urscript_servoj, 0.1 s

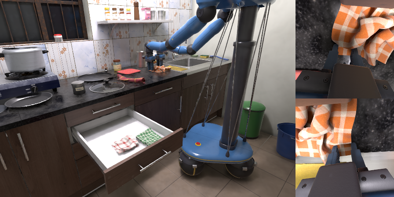R joints -7 37 68 3 -105 -76, 639 -140 818, 0 5 -100, 99 -12 -1, 30. L joints -21 53 39 3 -92 -83, 662 -17 819, -3 -5 -100, -97 24 2, 31. Torso joints 596. Base. Camera -315 1352 1182, 56 -74 -37, -81 -59 -4
servoj([-0.1147, 0.6457, 1.1934, 0.0497, -1.8367, -1.3194]) # right
rq_move(174) # right
servoj([-0.3591, 0.9181, 0.6824, 0.0605, -1.6107, -1.4526]) # left
rq_move(171) # left
set_torso([0.596])
set_base([0.000, 0.000, 0.0000])

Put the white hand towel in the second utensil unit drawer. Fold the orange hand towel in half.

servoj([-0.1164, 0.6387, 1.2029, 0.0499, -1.8403, -1.3182]) # right
servoj([-0.3588, 0.9223, 0.6677, 0.0606, -1.6004, -1.4535]) # left
set_base([0.000, 0.000, -0.0001])
